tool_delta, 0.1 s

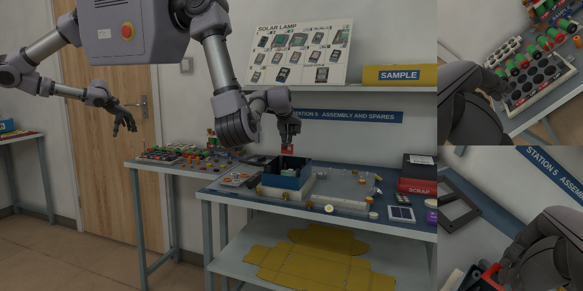R 246 291 1223, 4 100 8, 47 -9 88, 0, tips 16 43 124, 21 54 125, 5 54 126, -12 43 56, -28 40 51. L -427 272 1446, 0 100 0, -48 0 -88, 96, tips 15 12 123, 26 -105 124, 5 -106 125, -16 -106 122, -40 -102 103. Base. Camera 451, -1 23 97, 100 3 0

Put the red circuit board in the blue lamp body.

R490453515500500500500t502523490i499488495m500486492r500500500l500500500 L501502501500500500500t500500500 B500500500
